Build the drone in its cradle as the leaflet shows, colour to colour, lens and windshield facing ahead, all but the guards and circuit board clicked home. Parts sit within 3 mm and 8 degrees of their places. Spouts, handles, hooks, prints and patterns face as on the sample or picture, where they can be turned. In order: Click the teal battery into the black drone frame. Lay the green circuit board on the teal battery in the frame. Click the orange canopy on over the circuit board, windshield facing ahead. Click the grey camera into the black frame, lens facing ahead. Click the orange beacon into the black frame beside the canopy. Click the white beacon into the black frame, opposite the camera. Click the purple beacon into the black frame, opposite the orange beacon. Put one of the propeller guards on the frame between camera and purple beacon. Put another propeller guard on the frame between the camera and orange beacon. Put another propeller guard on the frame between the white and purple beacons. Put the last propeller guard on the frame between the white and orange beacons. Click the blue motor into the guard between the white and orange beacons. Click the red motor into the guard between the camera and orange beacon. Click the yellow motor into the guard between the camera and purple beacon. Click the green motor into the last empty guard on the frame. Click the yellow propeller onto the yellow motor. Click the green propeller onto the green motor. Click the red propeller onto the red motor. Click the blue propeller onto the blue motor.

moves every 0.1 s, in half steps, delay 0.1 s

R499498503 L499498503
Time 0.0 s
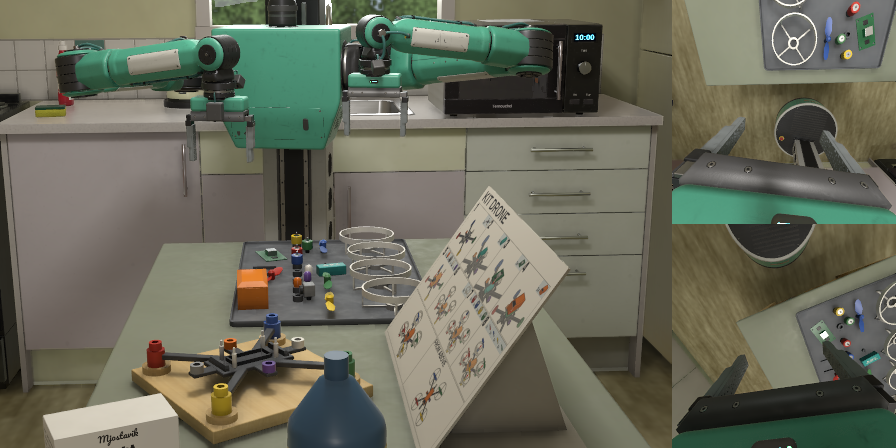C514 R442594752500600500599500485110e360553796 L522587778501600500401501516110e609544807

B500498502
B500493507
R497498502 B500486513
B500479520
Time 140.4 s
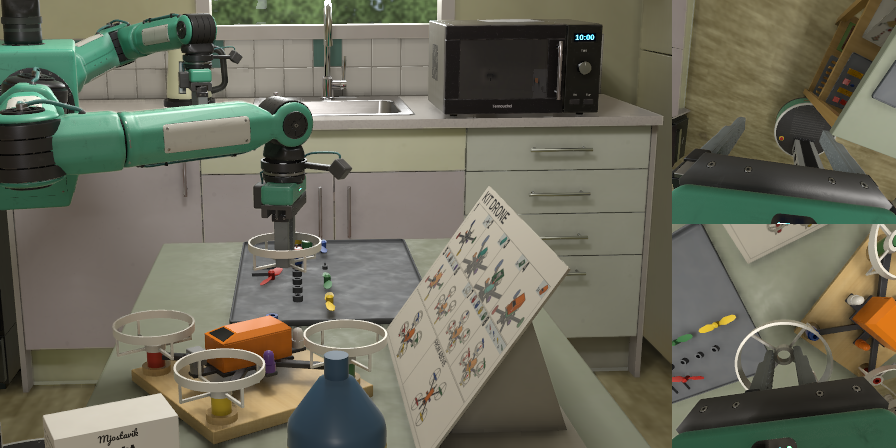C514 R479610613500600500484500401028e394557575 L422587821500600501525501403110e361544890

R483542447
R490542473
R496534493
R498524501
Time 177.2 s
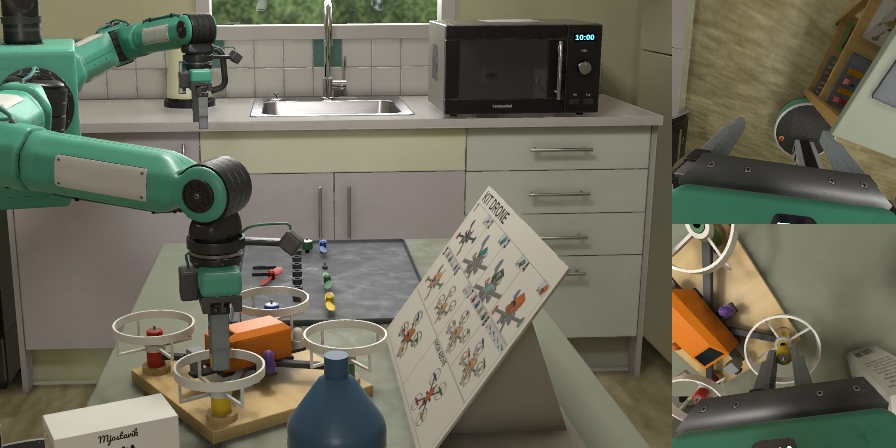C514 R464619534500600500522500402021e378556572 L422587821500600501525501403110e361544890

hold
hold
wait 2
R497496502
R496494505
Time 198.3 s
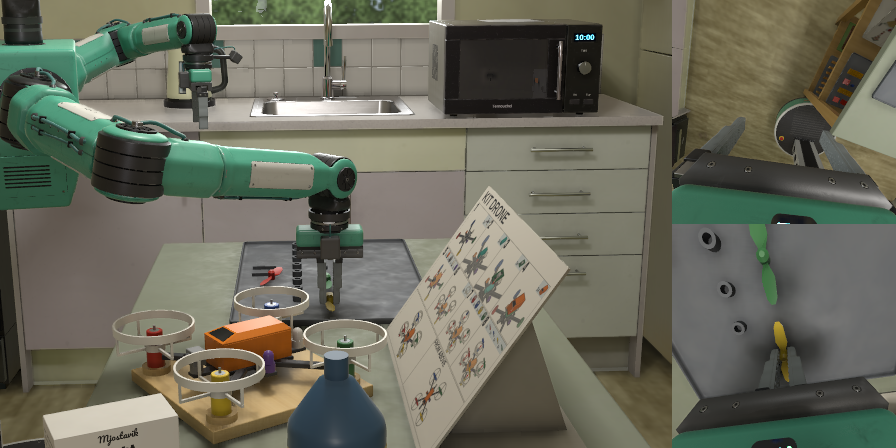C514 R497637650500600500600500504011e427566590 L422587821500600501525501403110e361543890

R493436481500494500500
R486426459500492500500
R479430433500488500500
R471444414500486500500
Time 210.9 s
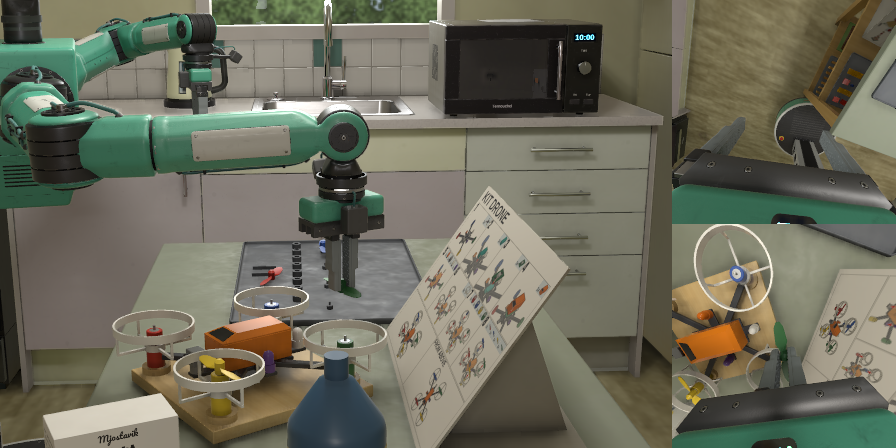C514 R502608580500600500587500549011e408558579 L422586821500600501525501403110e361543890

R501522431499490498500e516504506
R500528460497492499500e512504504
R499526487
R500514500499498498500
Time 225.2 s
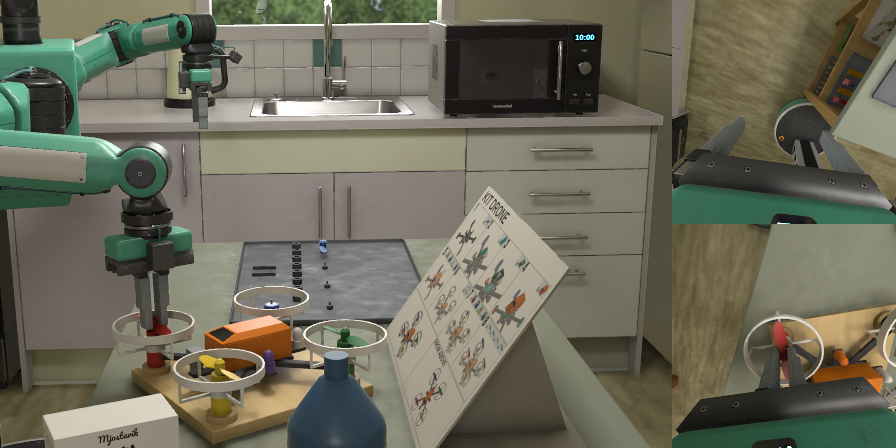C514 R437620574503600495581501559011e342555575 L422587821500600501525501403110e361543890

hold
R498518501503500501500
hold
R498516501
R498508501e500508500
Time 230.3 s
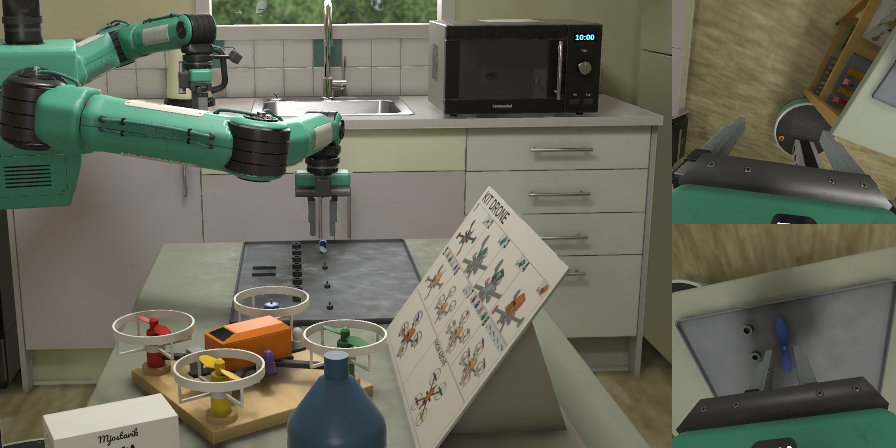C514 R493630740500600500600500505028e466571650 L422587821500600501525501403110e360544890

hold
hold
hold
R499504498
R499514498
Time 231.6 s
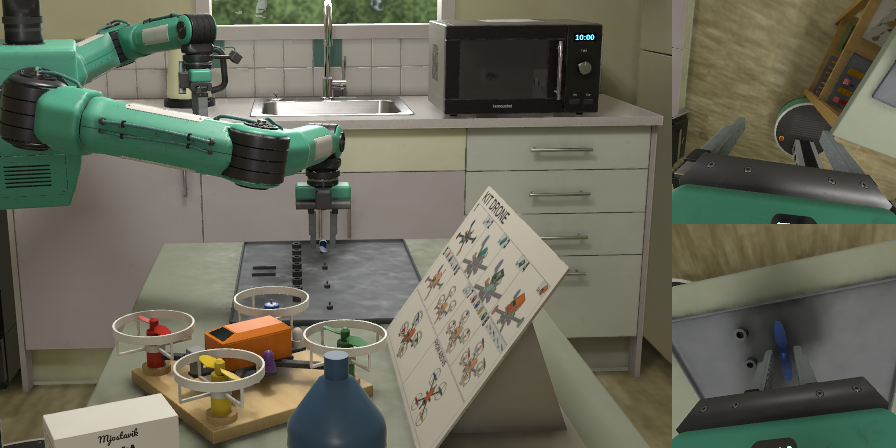C514 R493637739500600500600500505028e466574650 L422587821500600501525501403110e361544890

hold
hold
hold
hold
R497488499
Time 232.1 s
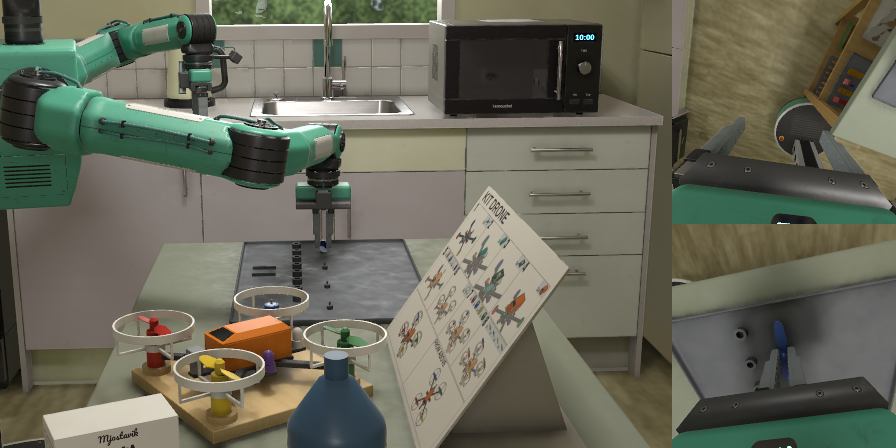C514 R493637739500600500600500505011e466574650 L422587821500600501525501403110e361544890

R498472497
R498448478502496499500
R493430455500492500500
R488432429500490500500
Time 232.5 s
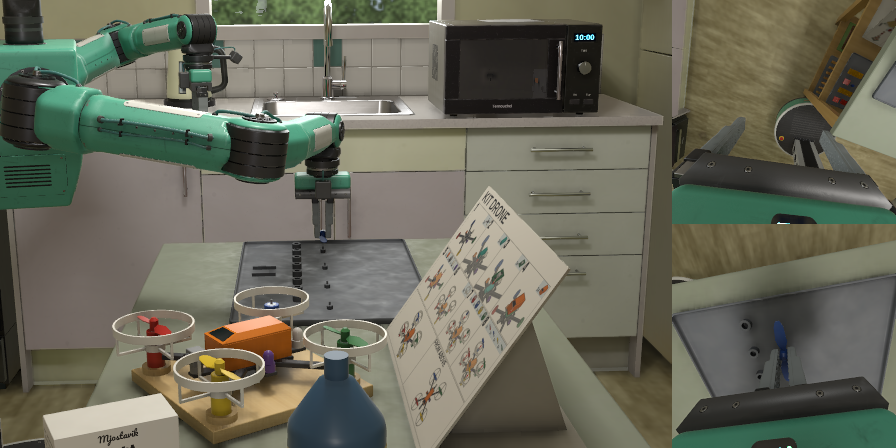C514 R493629737500600500600500507011e466571648 L422587821500600500525501403110e361544890

R488444410500490500500
R486454400501490502500
R485458398499488503500
R485464398498488501500
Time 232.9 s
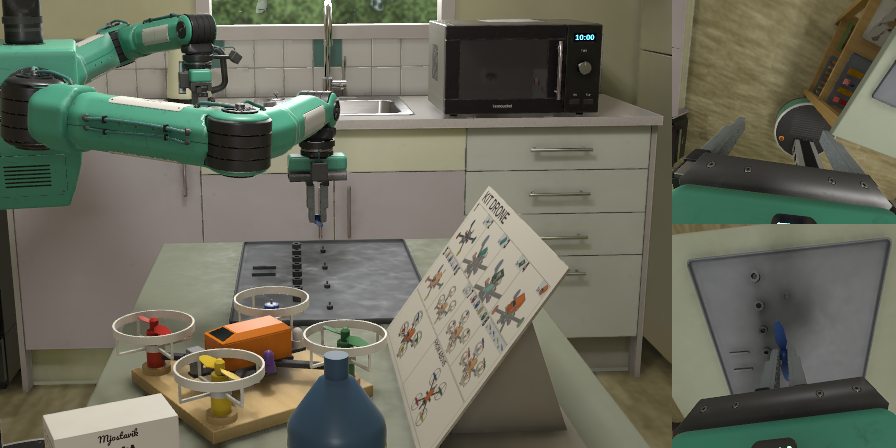C514 R490617717500600500599500515011e461565631 L422587821500600500525501403110e360544890

R487468397500488500500e452478417
R484472394500488500500
R484478394500488500500
R484484394498488501500
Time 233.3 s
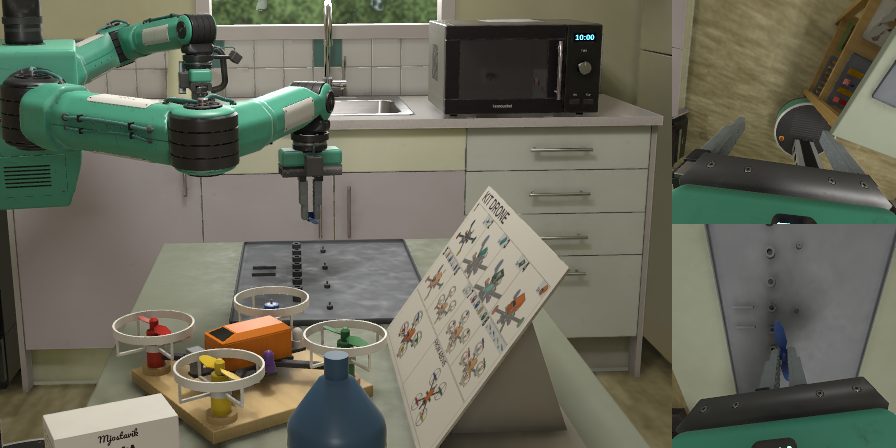C514 R488612698500600500597500523011e450561612 L422587821500600500525501403110e361544890

R483488392498488501500
R485494391500488500500
R483496392500488500500
R483496392498490501500
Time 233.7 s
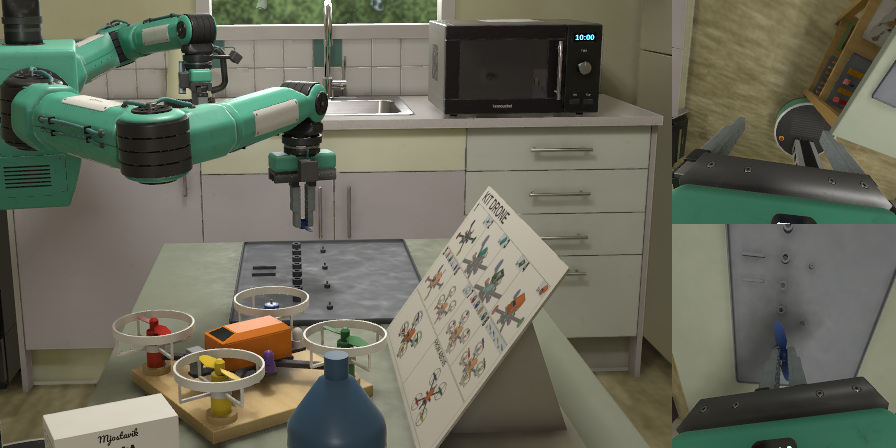C514 R484609671500600500595499533011e434560596 L422587821500600501525501403110e361544890

R483498392498490501500
R484498394500488500500
R484496394500488500500
R483494392500488500500
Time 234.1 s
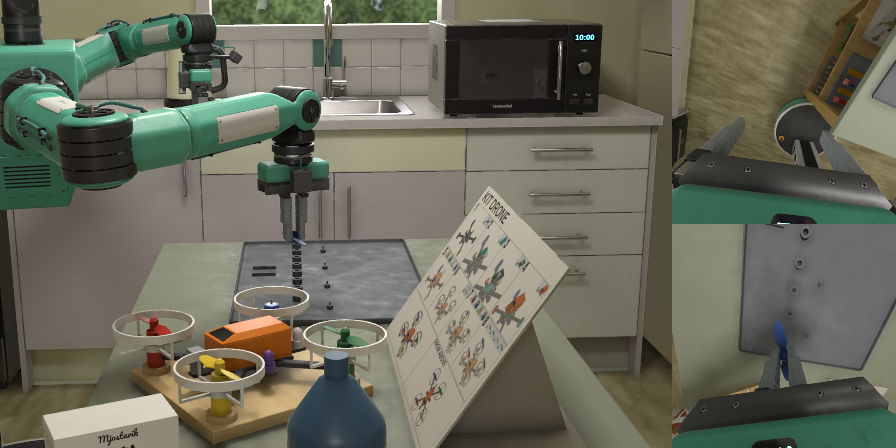C514 R481609648500600500591500541011e417559584 L422587821500600501525501403110e361544890

R483494392500488500500
R484494394500488500500
R484494394497488499500
R484496394497490499500
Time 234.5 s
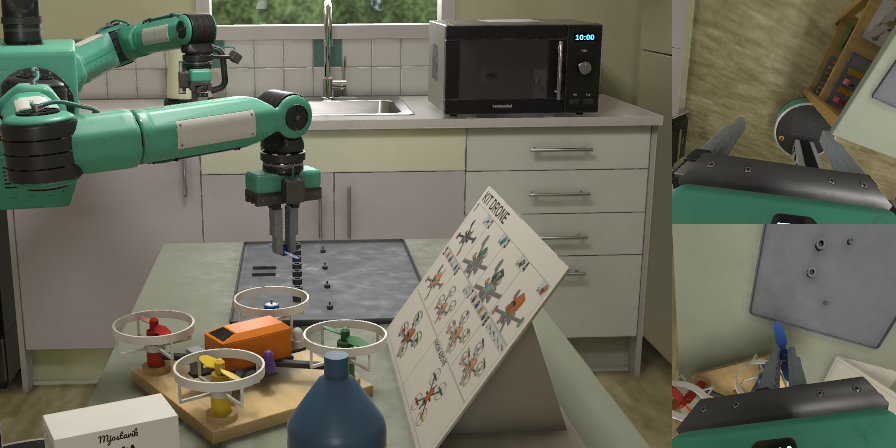C514 R479608627500600501588500548011e400558577 L422587821500600501525501403110e361544890

R484502396500490500500
R486512411500490500500
R489524431500490500500e471502492
R494528461e488504496
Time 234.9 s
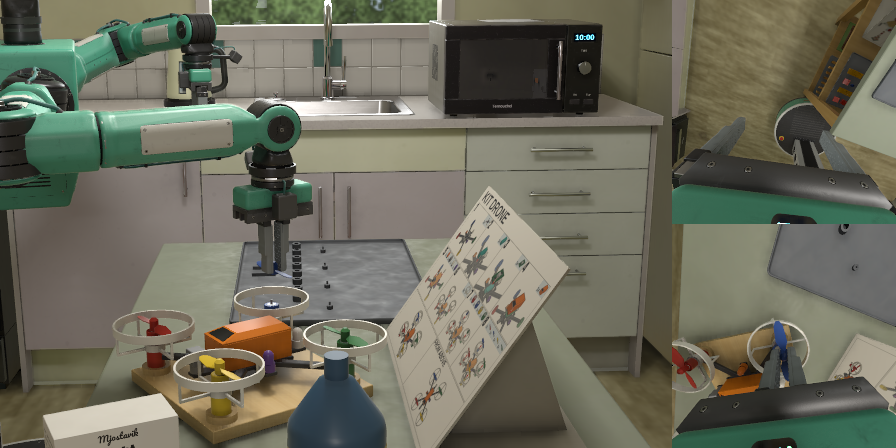C514 R476610604500600500583500556011e388556573 L422586821500600501525501403110e361544890

R498526485499498498500e496502498
R497514499497498499500e502502499
hold
hold
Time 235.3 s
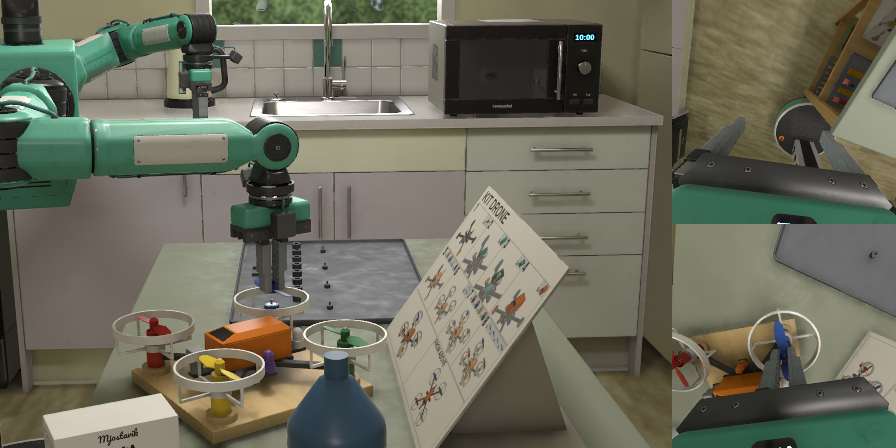C514 R476615600500600500582500558011e386557573 L422587821499600501525501403110e361544890

hold
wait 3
R498498504
hold
hold
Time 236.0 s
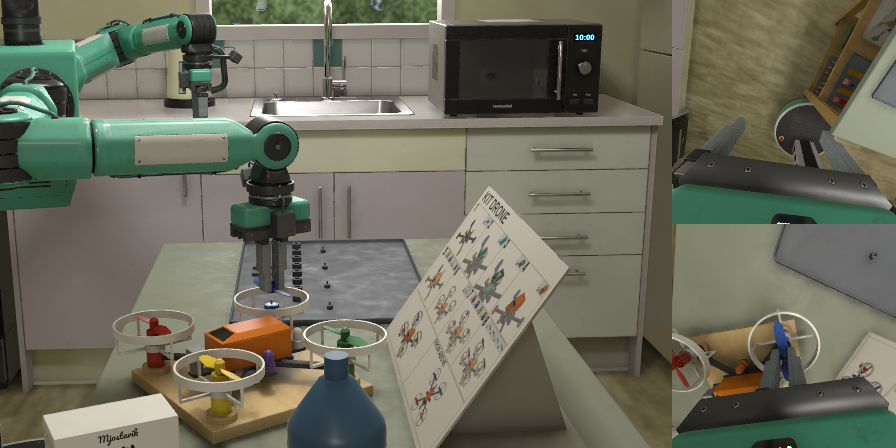C514 R476615601500600500582500557011e386557573 L422587821500600501525501403110e361544890

hold
R498504501
R496514500
R496518500
R497520499
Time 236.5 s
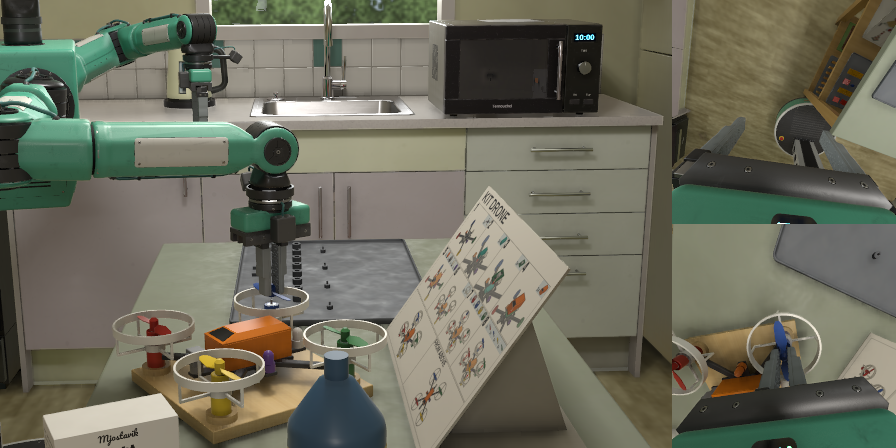C514 R475617601500600500582500557011e386557573 L422587821500600501525501403110e361544890

R498522501
R498522501
R497518499
hold
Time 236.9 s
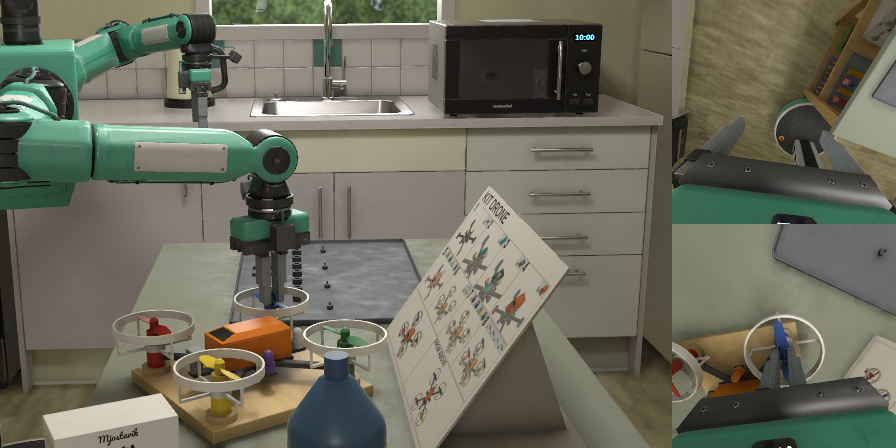C514 R475620601501600499582500557011e387557573 L422587821500600501525501403110e361544890

hold
hold
R497508499
R497500499501500502510
R498498501
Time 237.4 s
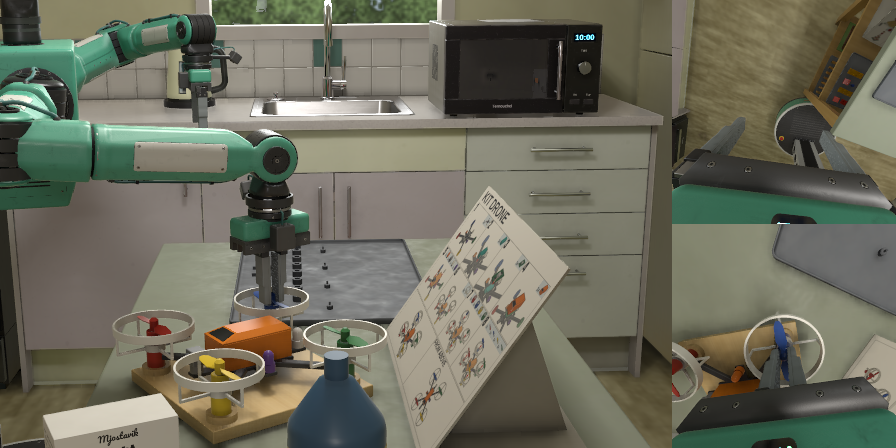C514 R475620601500600499582500557011e387557573 L422587821500600501525501403110e361544890

R498496501
hold
R497492502
R498482501
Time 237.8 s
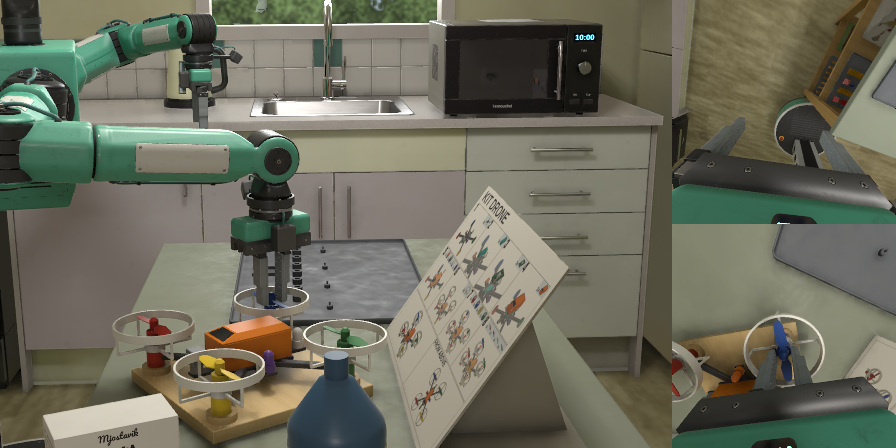C514 R475620601500600500582500557021e387557573 L422586821500600501525501403110e361544890

R497464502
R488436508
R477412517500500500540
R462402526500500500540
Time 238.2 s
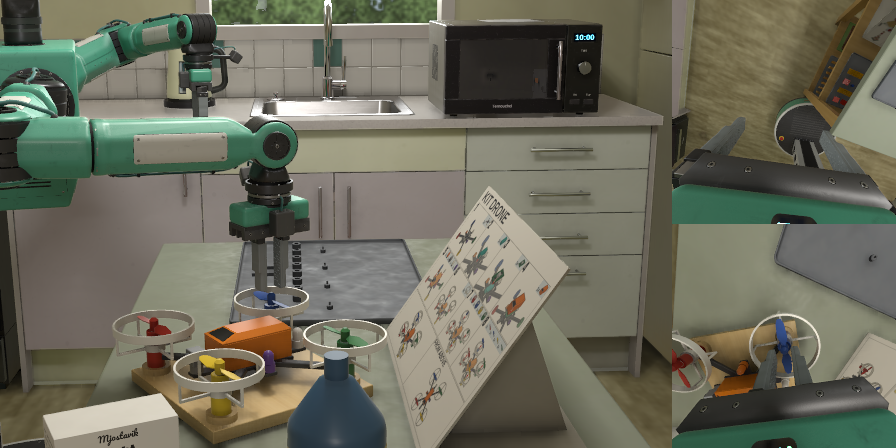C514 R475615601500600500582500557021e386557573 L422586821500600501525501403110e361544890

R452404533500500500536
R452414533e485508495
R457430530
R468450520
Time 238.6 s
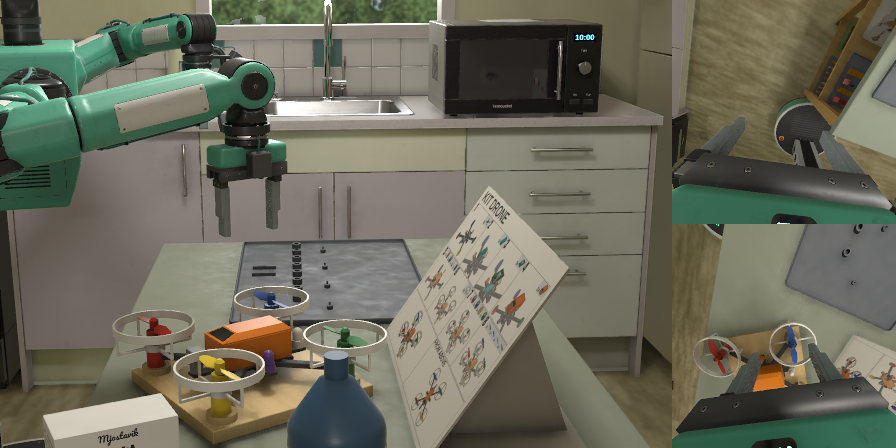C514 R466592607500600500582500558070e381557572 L422587821500600501525501403110e361544890

R478468514
R488482508
hold
hold
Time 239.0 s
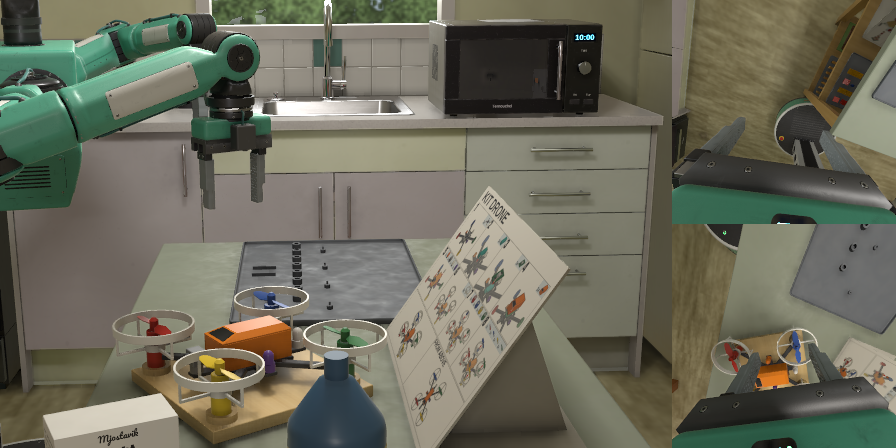C514 R461585610500600500582500557070e380557572 L422586821500600501525501403110e361544890

hold
hold
hold
hold
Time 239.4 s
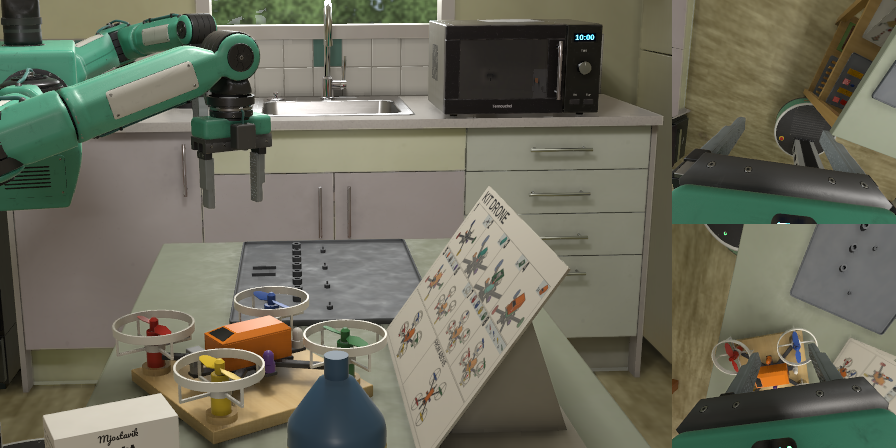C514 R461585610500600500582500557070e381557572 L422587821500600501525501403110e361544890

hold
hold
hold
hold
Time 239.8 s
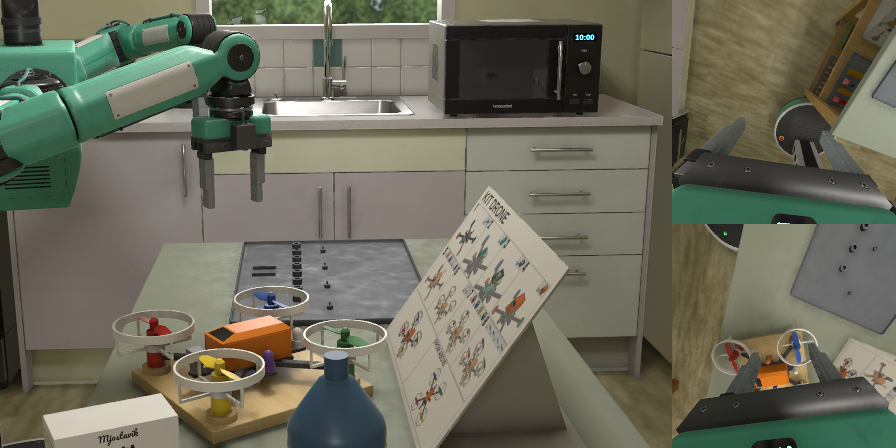C514 R461585610500600500582500557070e381557572 L422587821500600501525501403110e361544890

done
